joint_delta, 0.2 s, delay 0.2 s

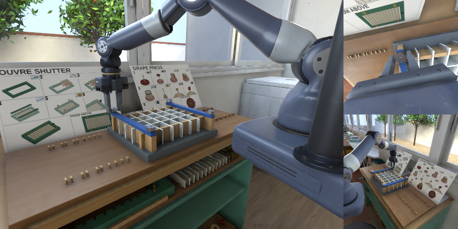R joints -44 66 42 0 71 23, 510 442 119, 0 0 -100, 37 -93 0, 34. Torso joints 513. Base. Camera -229 542 317, 87 -40 -29, -42 -91 2

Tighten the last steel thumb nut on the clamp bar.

R499502497498503007500
